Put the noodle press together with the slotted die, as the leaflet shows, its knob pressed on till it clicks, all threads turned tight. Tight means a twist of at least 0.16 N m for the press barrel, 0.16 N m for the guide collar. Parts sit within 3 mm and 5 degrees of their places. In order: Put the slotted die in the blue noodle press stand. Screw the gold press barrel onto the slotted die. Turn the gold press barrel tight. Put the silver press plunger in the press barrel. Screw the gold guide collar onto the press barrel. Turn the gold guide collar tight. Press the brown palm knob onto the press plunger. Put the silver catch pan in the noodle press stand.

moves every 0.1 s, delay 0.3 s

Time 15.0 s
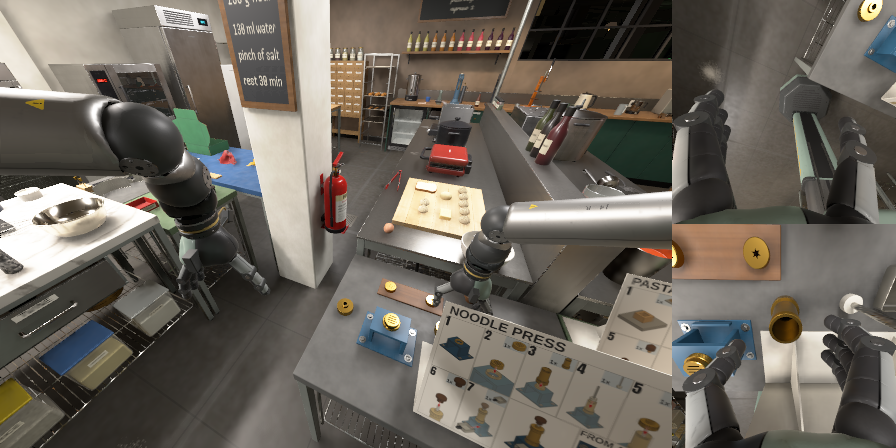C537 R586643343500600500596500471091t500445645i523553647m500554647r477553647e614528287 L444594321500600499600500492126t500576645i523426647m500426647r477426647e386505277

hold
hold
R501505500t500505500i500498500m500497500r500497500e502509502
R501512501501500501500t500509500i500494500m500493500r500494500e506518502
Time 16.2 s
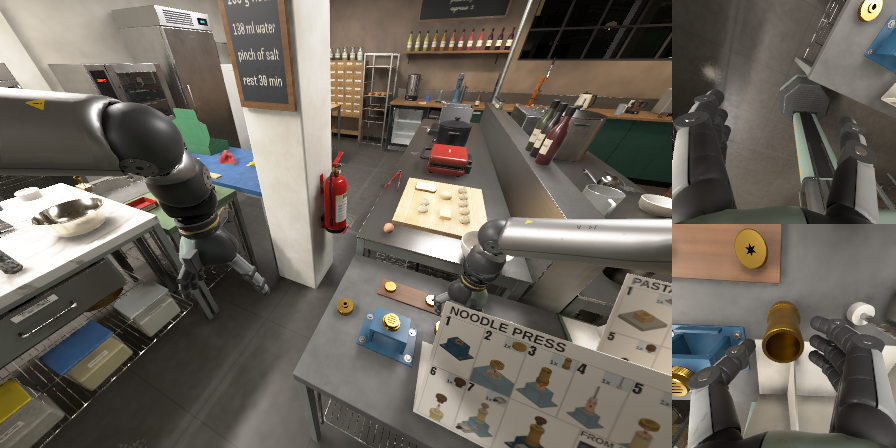C537 R587653343499600501596501471058t500458645i523535647m500534647r477534647e618540288 L444594321500600499600500492126t500576645i523426647m500426647r477426647e386504277

Rt500512500i500494500m500501500r500494500
Rt500512499i500494499r500495499
R499500499t500506498m500492498
Rt500512496i500492497m500483496r500493498
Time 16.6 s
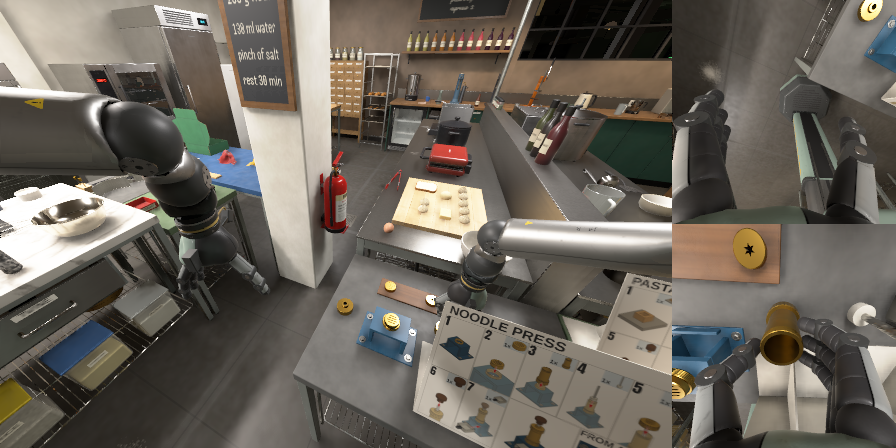C537 R587653344499600501596501471043t500467646i523521647m500528648r477521647e618541288 L444593321499600499600500492126t500576645i523426647m500426647r477426647e386504277

Rt500519493i500489496m500479494r500490496
Rm500481495r500491497
R499497499t500521493i500490497m500480495r500492498
R497488502501505500500e500500500
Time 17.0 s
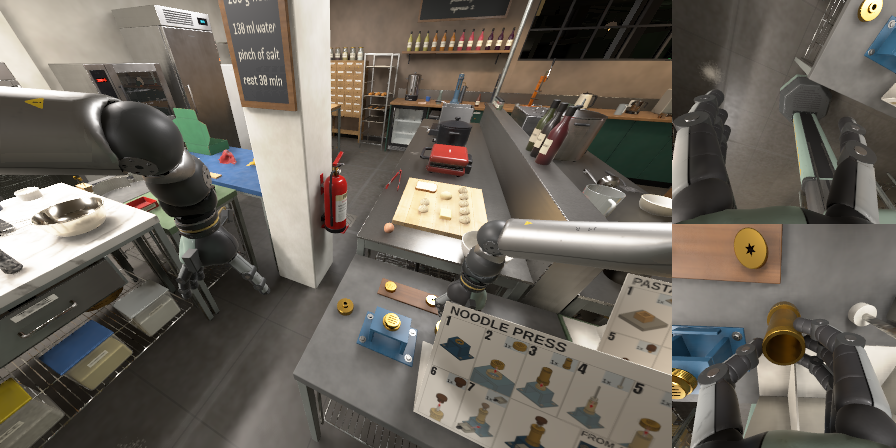C537 R587653344499600501596501471040t500470645i523518646m500528647r477517645e618541288 L444593321500600499600500492126t500576645i523426647m500426647r477426647e386504277

R492477507501511500500e499500501
R481465516500518500500e489495509
R468456523500524500500
R457454523500527500500
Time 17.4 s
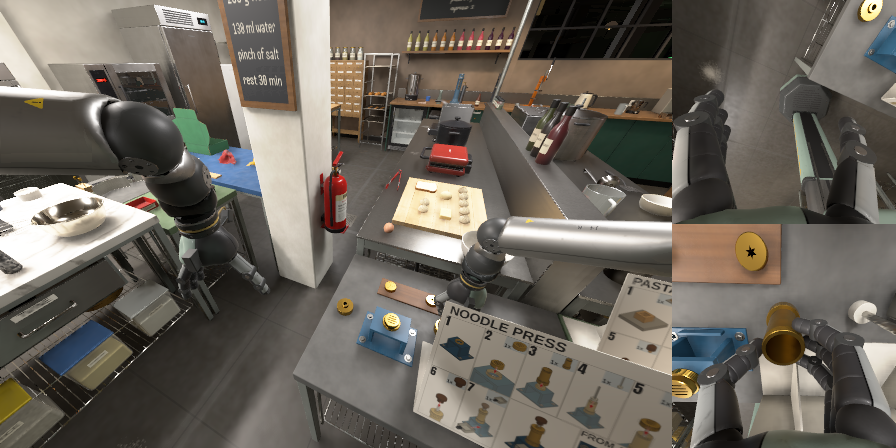C537 R585649345499600501593501464040t500470645i523518646m500528647r477517646e619541287 L444593321499600499600500492126t500576645i523426647m500426647r477426647e386504277

R452459515499526499500e466483521
R448464502500526500500e469483517
R447469489500527500500e474483511
R448477475500528500500e478481506
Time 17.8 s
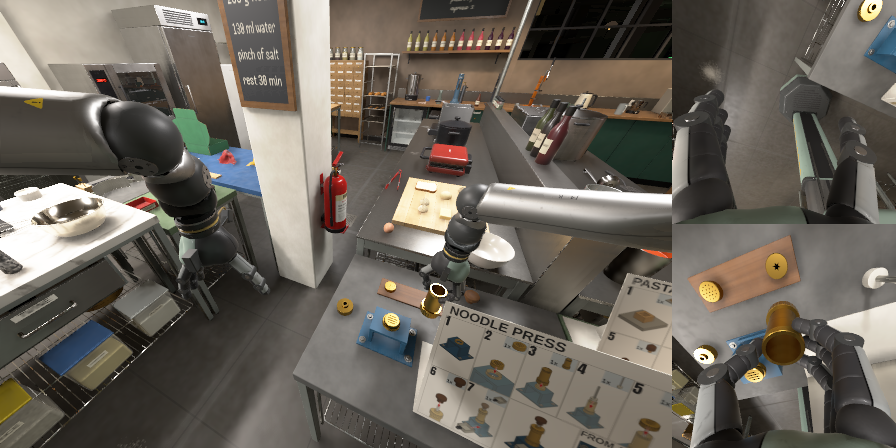C537 R568632353500600501573500432040t500470645i523518646m500528647r477517646e608535294 L444594321499600499600501492126t500576645i523426647m500426647r477426647e386504277

R452483468500527500500e482484504
R466495471499520501500e489495504
R480504480499514501500e493503505
R492505490
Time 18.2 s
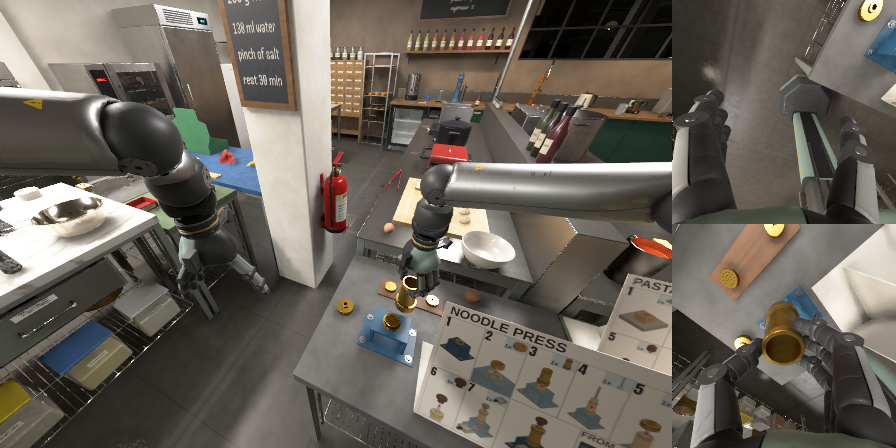C537 R546622345501600501540501408040t500470645i523518646m500528647r477517646e599527297 L444594321500600499600500492126t500576645i523426647m500426647r477426647e386504277

R498501496500502501500
hold
hold
R501500498500492500500
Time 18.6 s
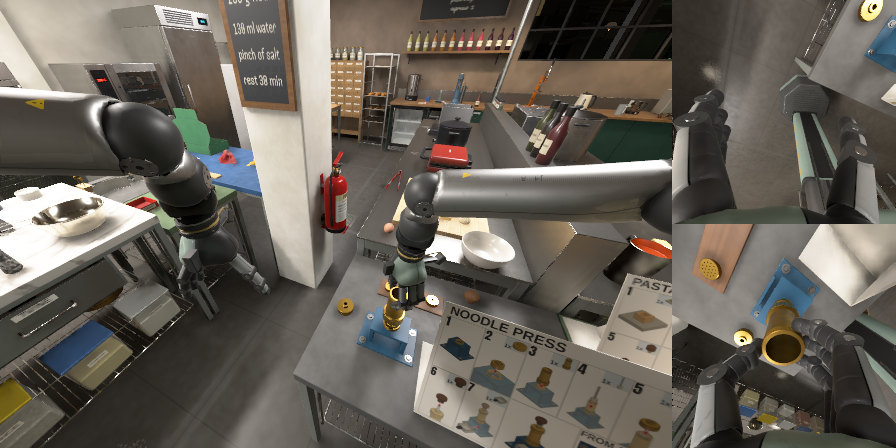C537 R540624340500600500528500404040t500470645i523518646m500528648r477517646e598528298 L444594321500600499600500492126t500576645i523426647m500426647r477426647e386504277

R501502498500482500500
R501504499500472500500i500492498m500480494
R501506499500464499500
R501509499500457499500
